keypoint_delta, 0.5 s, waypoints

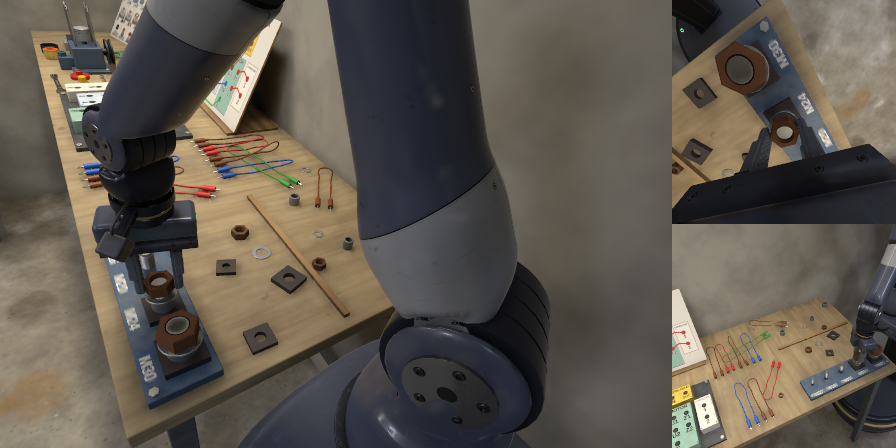R -193 407 367, -1 100 0, -94 -1 -35, 38. Base. Camera 483, 9 59 80, 99 -15 0

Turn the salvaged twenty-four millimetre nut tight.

R500501500465499482534500520 B500500500
